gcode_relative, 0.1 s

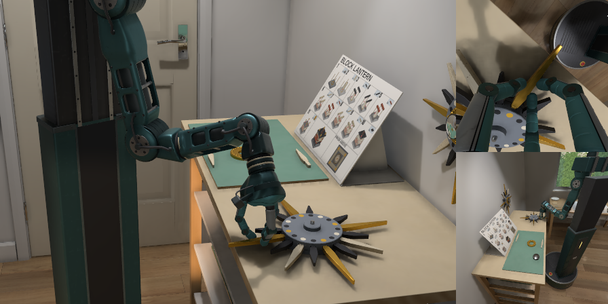R 422 152 29, 0 0 -100, -96 28 0, 19, tips 0 -19 152, 15 9 152, -15 9 152. Base. Camera 1332 -668 742, -72 57 -39, 61 79 2

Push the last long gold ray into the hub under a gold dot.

G91 G1 X0.0 Y0.0 Z0.0 A0.0 B0.0 C0.0 S4.1
